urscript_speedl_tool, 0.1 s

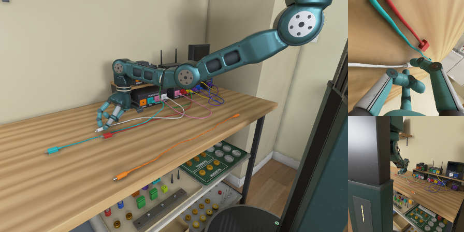R -270 356 673, -45 71 -55, -45 -71 -55, 29, tips 0 29 106, 17 10 153, -16 10 152. Base. Camera 370, 0 42 91, 100 -1 0

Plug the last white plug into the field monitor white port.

speedl(in_tool([-0.002, -0.014, 0.017, 0.00, 0.00, 0.00]), a=5)
rq_move(205)
set_thumb([0.000, 0.000, 0.000])
set_index([0.000, 0.000, 0.000])
set_middle([0.000, 0.000, 0.000])
set_base([0.000, 0.000, 0.00])
